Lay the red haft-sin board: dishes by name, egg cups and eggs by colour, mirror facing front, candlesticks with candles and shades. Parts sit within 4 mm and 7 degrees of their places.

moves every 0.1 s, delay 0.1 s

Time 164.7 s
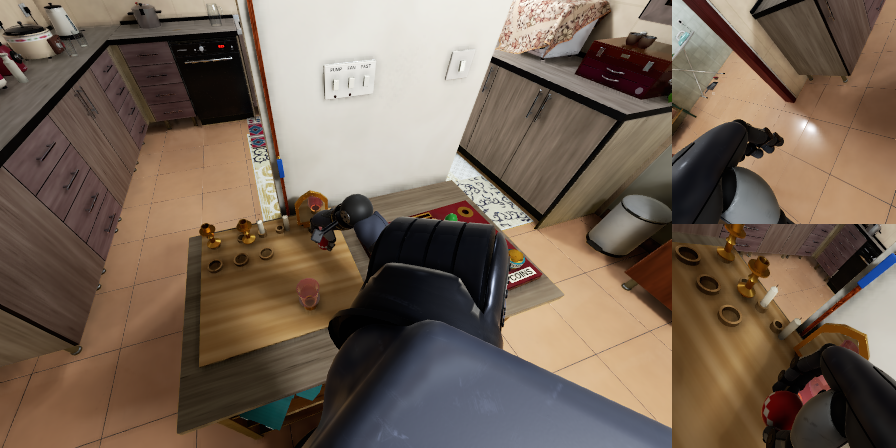C547 R494657375500600500435499576033t515522624i524569626m506571626r490542556l478542551e558629297 L383610196500600500596500471096t515512623i521394624m504394625r487393622l472396602e428555111 E439547

R553498509500518500500t501512498i499495499m500493498
R552498511500518500500t501514497m500492497
R552499512499518499500i499494498
R552498513500518499500
R552498514500518499500t501513498i500495499
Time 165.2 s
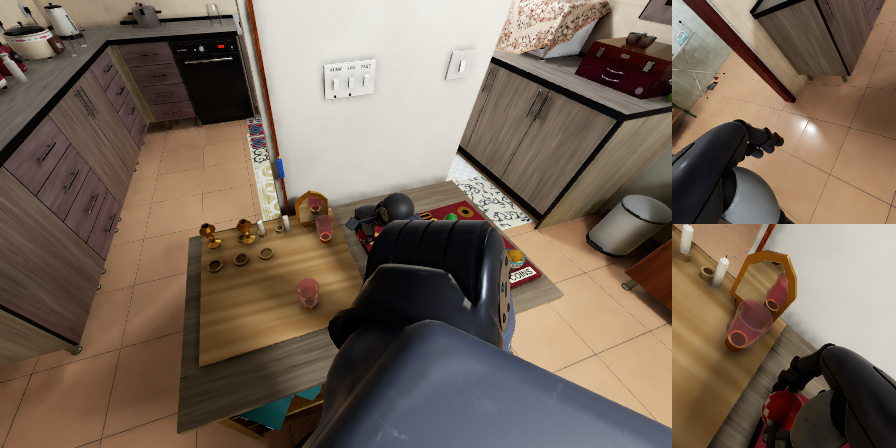C547 R524655380500600500465500594033t515521624i524569625m506571626r490543556l478542551e564627288 L383610196500600500596500471096t515512623i521394624m504394625r487393622l472396602e428555111 E439547

R551500516500518499500t501512498i500496499m500493498
R550501517500518500500t501511498m500494498
R549504518500518500500t501513497m500493498
R548508518500517499500t501514497i499495499m500492497
R539513515500514499500t501515497
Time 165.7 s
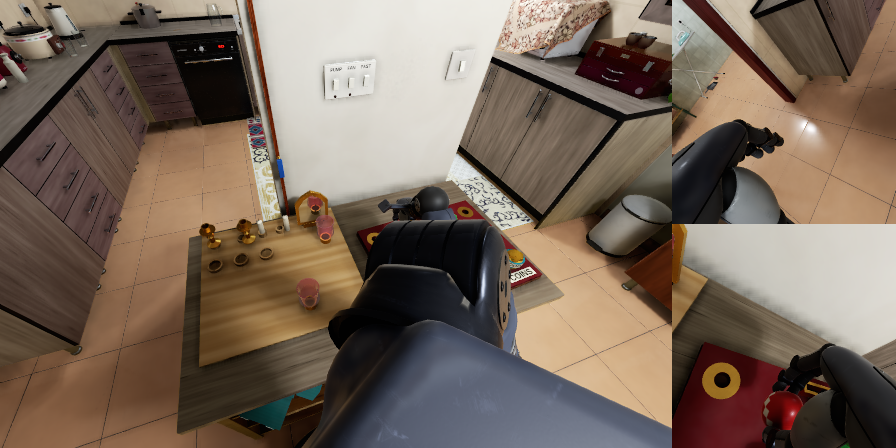C547 R552656389499600500500500600033t515521624i524569625m506571626r490543556l478542551e566626288 L383610196500600500596500471096t515512623i521394624m504394625r487393622l472396602e428555111 E439547

R525516510501509499500i499494499
R513513506501504499500
R504506502t500512498i499495499m500493498
Rt500510498i499497499m500494498
hold
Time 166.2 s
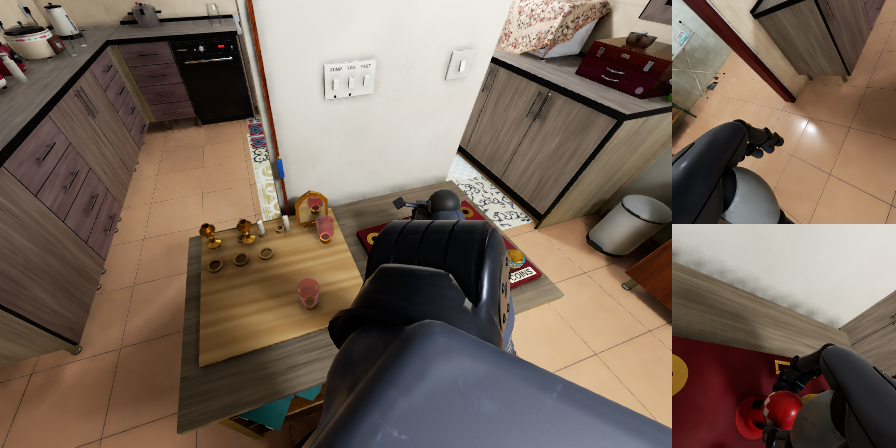C547 R565662394500600500515500599033t515521624i524568625m506571625r490543556l478542551e566626291 L383610196500600500596500471096t515512623i521394624m504394625r487393622l472396602e428555110 E439547

hold
R498502501
R496503501
R497506500
R499509500
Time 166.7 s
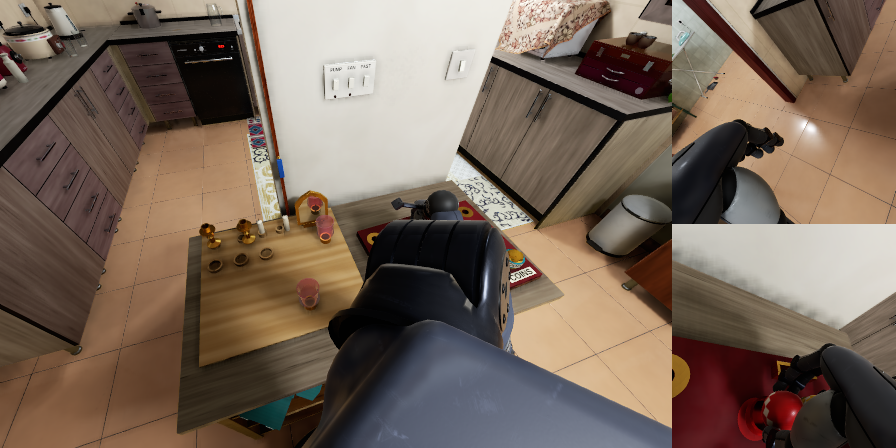C547 R564663394500600500514500599034t515521624i524569625m506571625r490543556l478542551e565627291 L383610196500600500596500471096t515512623i521394624m504394625r487393622l472396602e428555110 E439547

R500510500
R500508500
R500505500
hold
hold
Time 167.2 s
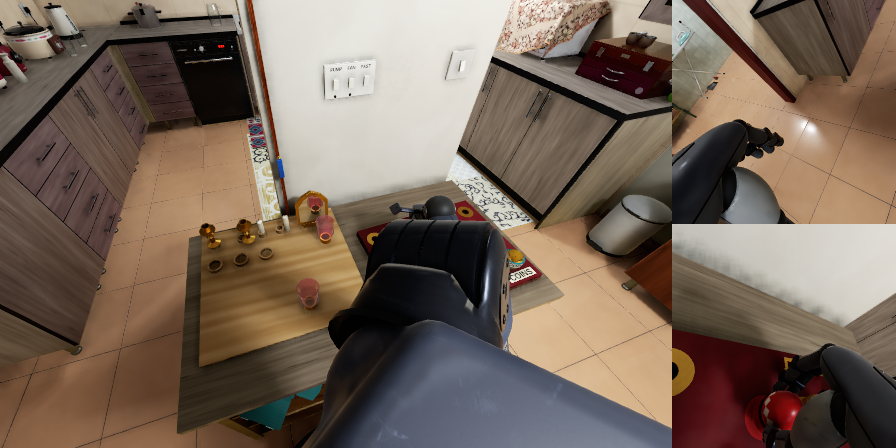C547 R564667394500600500514500599034t515521624i524569625m506571625r490543556l478542551e564627291 L383610196500600500596500471096t515512623i521394624m504394625r487393622l472396602e428555110 E439547

Rt500508499i500497500m500495499
Rt500503500i500499500m500498500
Rt500499500i500501500m500501500
Rt500498500i500502500m500502500
Rt500497500i500504500m500503500
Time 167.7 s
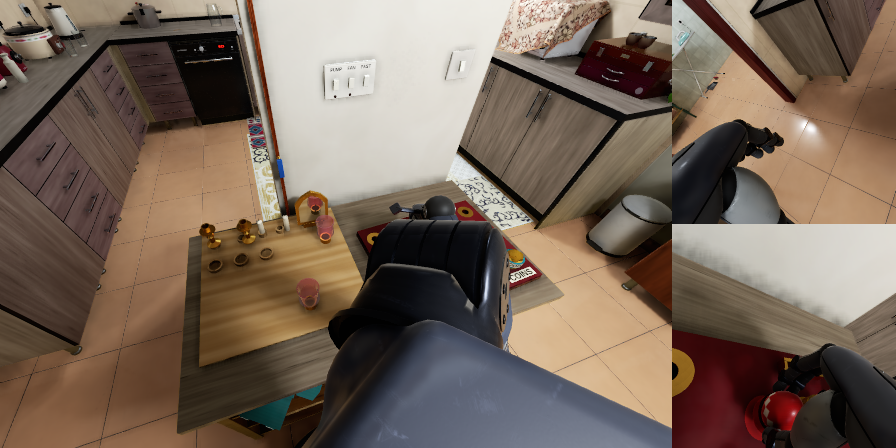C547 R564667394500600500514500599035t514520625i524569625m506571626r490543556l478542551e564627291 L383610196500600500596500471096t515512623i521394624m504394625r487393622l472396602e428555111 E439547

Rt500496500i500505500m500504500
Rt500494500i500508500m500507500r500500503l500500503
Rt500496500r500499504l500499503
Rr500498507l501498506
Ri500502500r500499504l500498504
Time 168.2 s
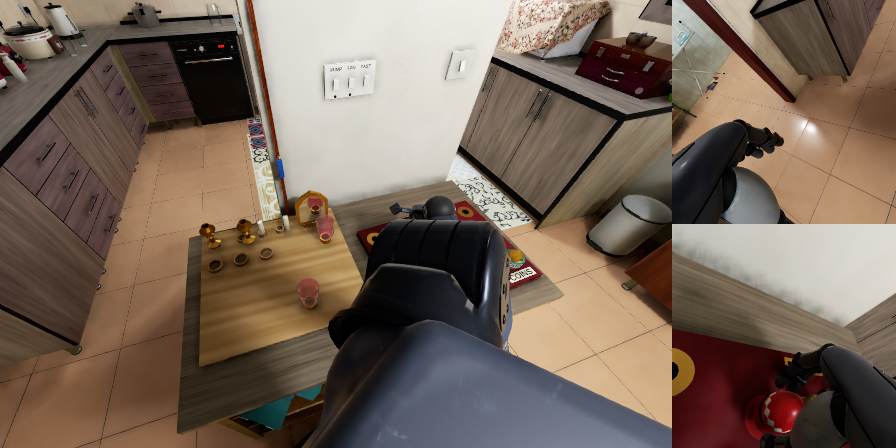C547 R564667394500600500514500599049t514514624i524578625m506579626r490542559l478541553e564627291 L383610196500600500596500471096t515512623i521394624m504394625r487393622l472396602e428555110 E439547

R499498500t501500500r499501503l500500503
R494490501r500500502l500500502
R487480503500498500500r500499503
R473474507500496500500
R461472510500494500500l500500501
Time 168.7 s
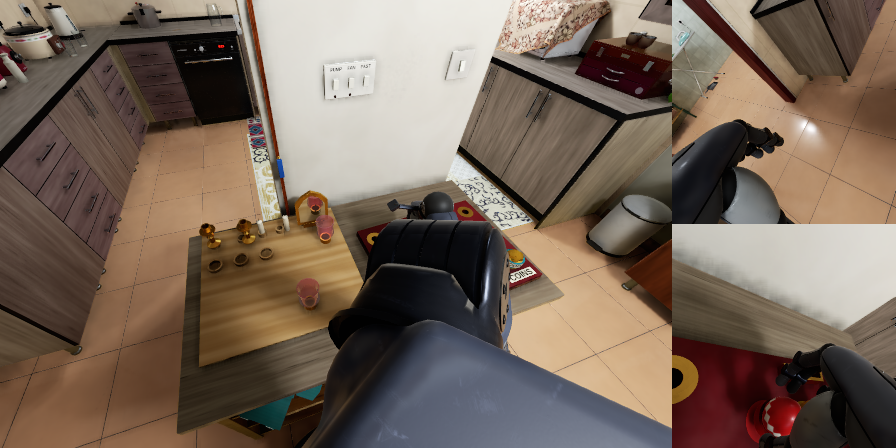C547 R561663395500600500513500599051t515514624i524580625m506580626r490541564l478540558e564627292 L383610196500600500596500471096t515512623i521394624m504394625r487393622l472396602e428555110 E439547

R454474511500493500500
R452476512499493500500
R451479512499493500500
R451480512500493501500
R451481512500492501500
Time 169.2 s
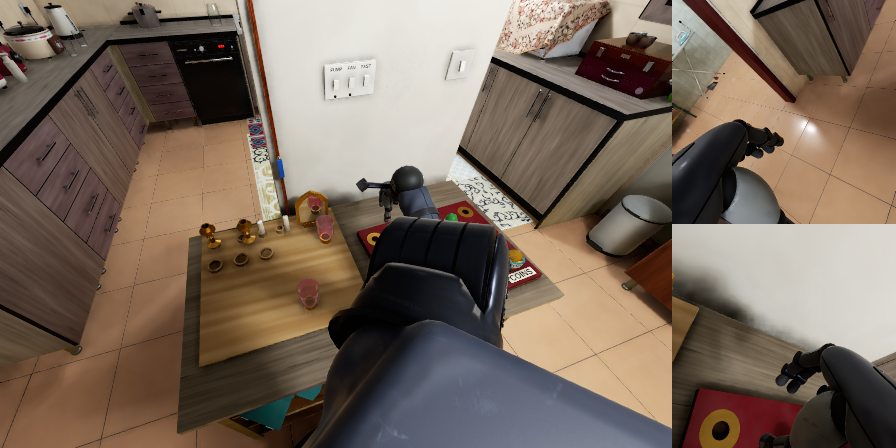C547 R536649401501600500501500600051t515514624i524580625m506580626r490540566l478540559e559627304 L384610196500600500596500471096t515512623i521394624m504394625r487393622l472396602e428555110 E439547

R450482512500492500500
R450483512500492500500
R450483512500492500500
R449484512500493501500
R449486512500493501500
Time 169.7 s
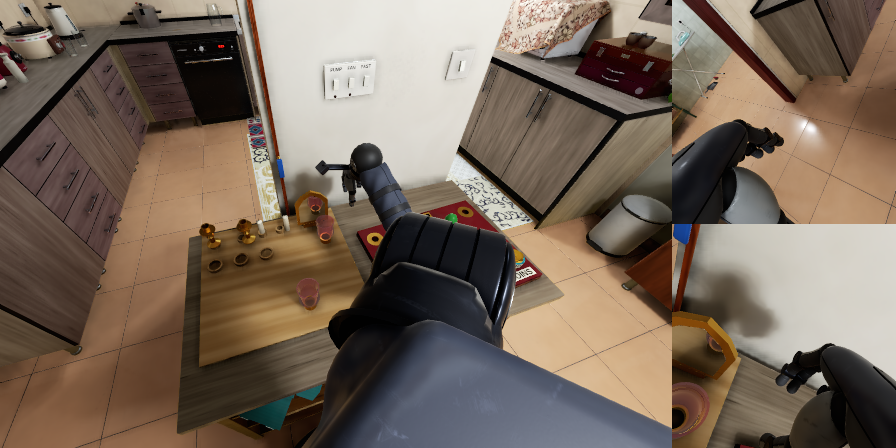C547 R508639408501600500486500599051t515514624i524580625m506580626r490540566l478540559e549624321 L384610196500600500596500471096t515512623i521394624m504394625r487393622l472396602e428555110 E439547

R449489512500492500500
R452494512500492500500
R464503509501494501500
R478511505501497501500
R491509502500499501500
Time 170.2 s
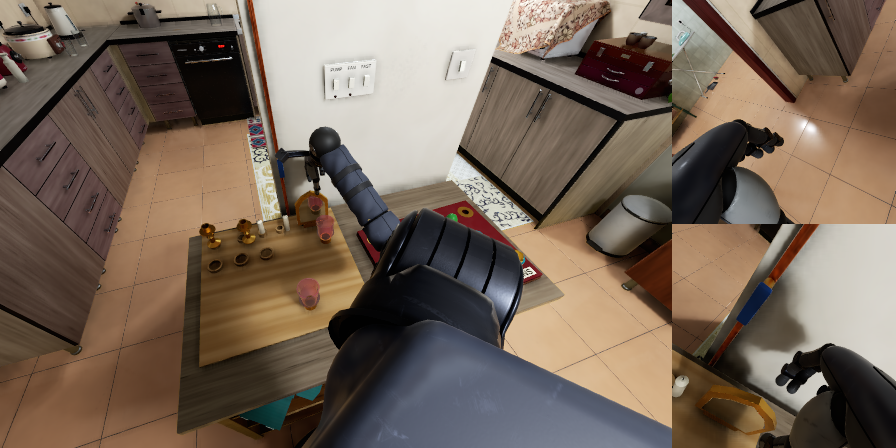C547 R483635414501600500473500596051t515514624i524580625m506580626r490540566l478540559e535619333 L384611196500600500596500471096t515512623i521394624m504394625r487393622l472396602e429555110 E439547

R498503500
hold
hold
R500507500t500504500i500496500m500495499
R501515500t500511500i500489500m500488499
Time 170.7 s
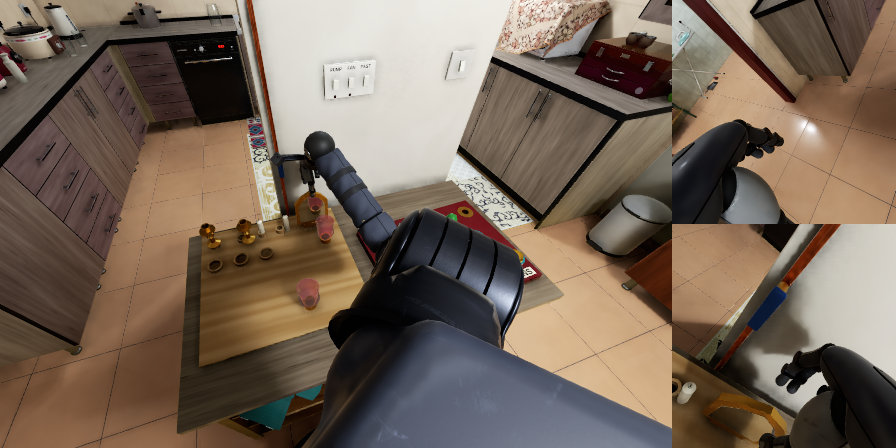C547 R480638414500600500472500596051t515514624i524580625m506580626r490540566l478540559e533620333 L383610196500600500596500471096t515512623i521394624m504394625r487393622l472396602e428555110 E439547

R501522500t500505500i500498500m500497500
R501525500i500498500m500498500
R500522500t500504500i500496500m500496500
R500516500t500504500i500495500m500495500
R500508500t500505500i500495500m500496500
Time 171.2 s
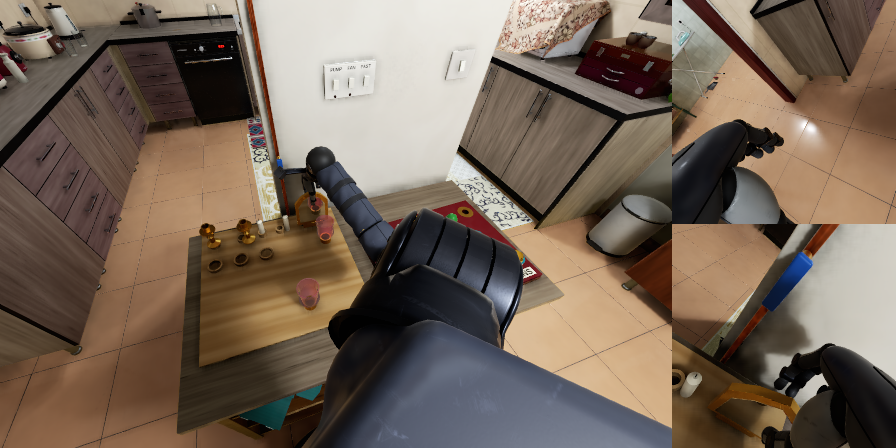C547 R480649414500600500472500596037t515521625i524573625m506573625r490540566l478540559e534622329 L383610196500600500596500471096t515512623i521394624m504394625r487393622l472396602e428555110 E439547

R500502499t500505499m500498499
Rt500500499i500499500m501500500
Rt499500500
Rt500502501i500495500m500497501
Rm500495500
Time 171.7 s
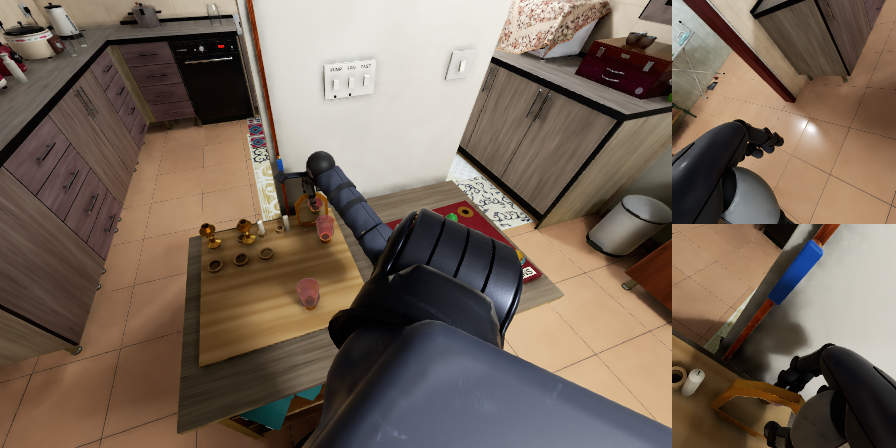C547 R480651414500600500472500596028t515525624i524568625m507569625r490540566l478540559e534623329 L383610196500600500596500471096t515512623i521394624m504394625r487393622l472396602e428555111 E439547

Rt500505500i500494500m500495500
Rt500506500i500494500m500494500
Rt500506500i500494500m500495500
Rt500505500i500494500m500495500
Rt500505500i500494500m500494500
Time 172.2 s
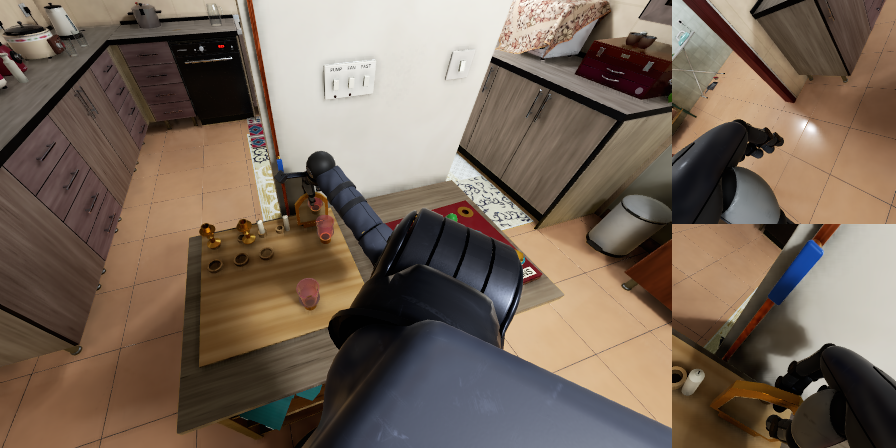C547 R480651414500600500472500596011t515533625i524559626m507560625r490540566l478540559e534623329 L383610196500600500596500471096t515512623i521394624m504394625r487393622l472396602e428555110 E439547

Rt500506500i500494500m500495500
Rt500501500i499499500m500494500
Rt500506498i499496499m500498499
Rt501514495i498493497m499495497r500500498l501500499
Rt502521492i498490496m499493495r500500497l501500497
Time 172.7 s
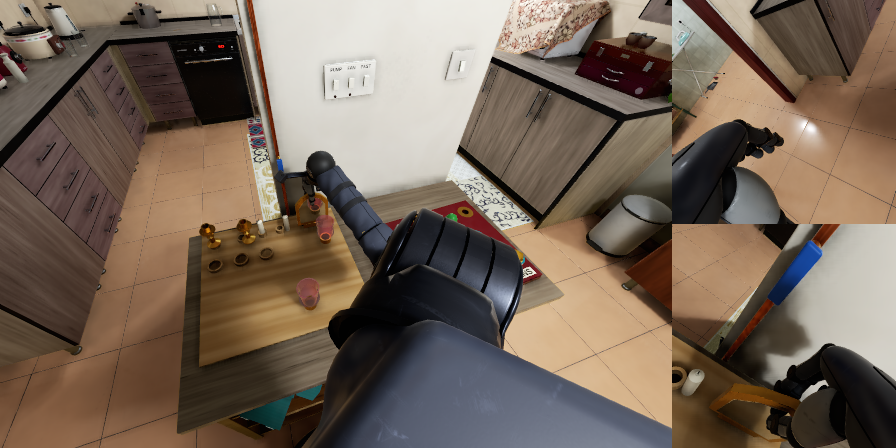C547 R480650414500600500472500596007t515534625i524555626m507556626r490540566l478540559e534623329 L383610196500600500596500471096t515512623i521394624m504394625r487393622l472396602e428555111 E439547

R500499500t502521492i498490496m499491495
R500490500r500500497
R502479500r500500497l501500498
R510472500501500500500i497490496l501501498
R520470499502500500500r500500497l500500498
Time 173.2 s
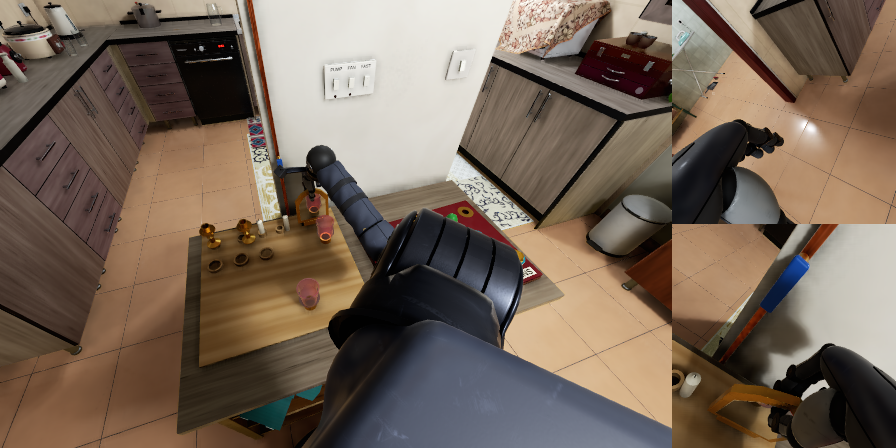C547 R481645414500600500472500596005t515536624i524555626m506556625r490540561l479540555e534622329 L384610196500600500596500471096t515512623i521394624m504394625r487393622l472396602e429555110 E439547

R534475498503499499500l500500498
R544482497504499499500i498489496r500501497l500500498
R549488497505499499500
R549491497505499499500
R549493497504499499500r499501499l500501499
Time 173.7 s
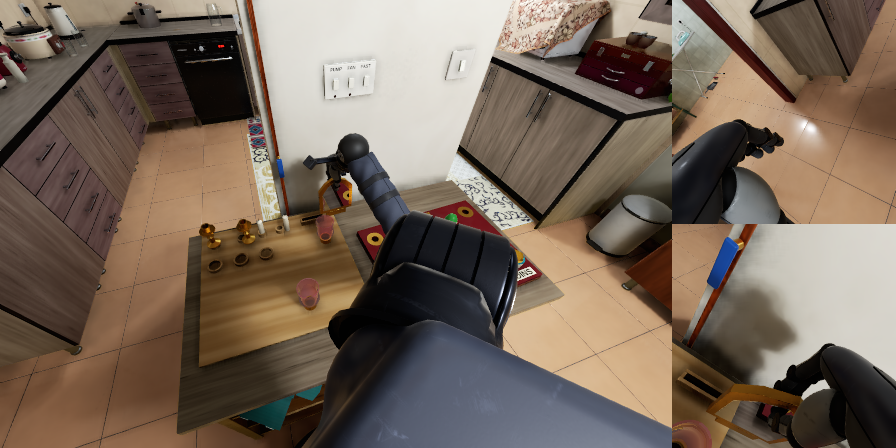C547 R503635413501600508470493595005t515536624i524555626m506556625r490541558l479540553e547621326 L383610196500600500596500471096t515512623i521394624m504394625r487393622l472396602e428555110 E439547

R549494497504499499500
R550495497505499499500
R550495497505499499500t503519493r500501499l500501499
R550496497505499499500
R549496497505499499500
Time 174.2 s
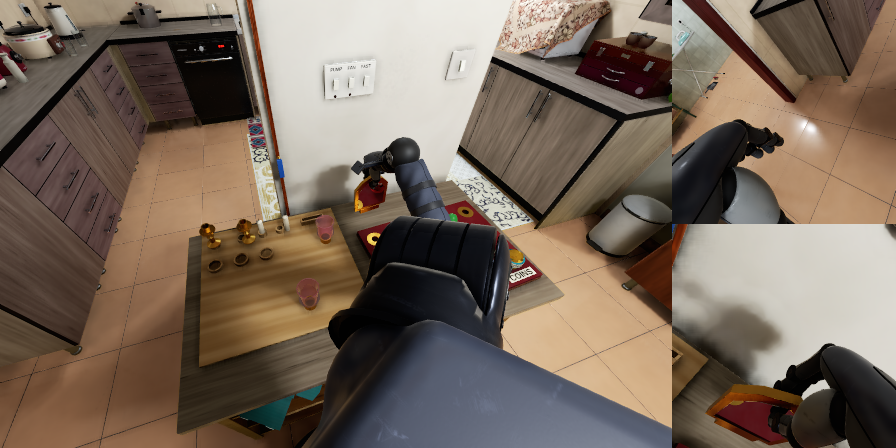C547 R530632412502599517468485594005t515536624i524555626m506556625r490542557l478542551e561621315 L383610196500600500596500471096t515512623i521394624m504394625r487393622l472396602e428555110 E439547

R549497497504499499500
R550497497504499499500
R550499497505499499500
R549501497505499499500
R547505497505499499500
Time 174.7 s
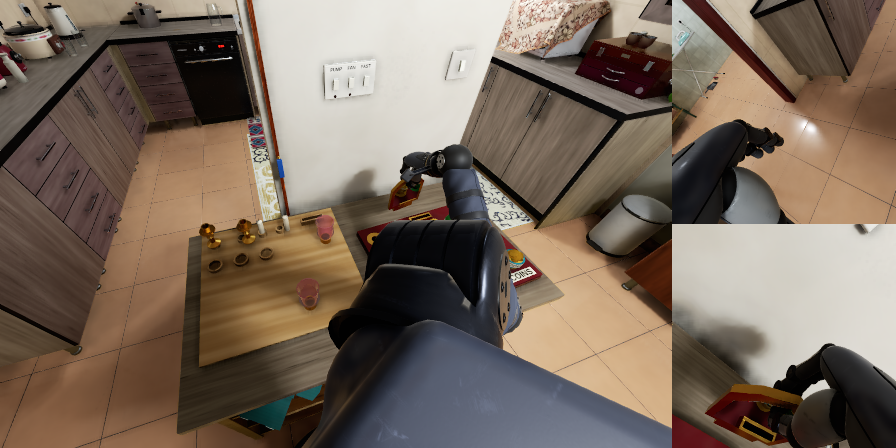C547 R558631411503597525466477591005t515536625i524555626m506556625r490542556l478542551e571619305 L383610196500600500596500471096t515512623i521394624m504394625r487393622l472396602e428555110 E439547

R544509497504499499500
R531513498503499499500
R517515499
R507509499501500500500
hold
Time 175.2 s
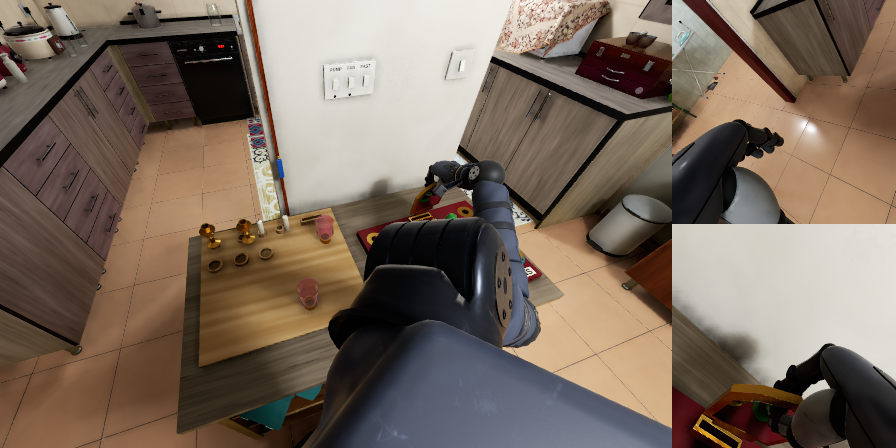C547 R575638410504595531464473589005t515536625i524555626m507556626r490542556l478542551e575618299 L383610196500600500596500471096t515512623i521394624m504394625r487393622l472396602e428555110 E439547

hold
hold
hold
R499499500
hold
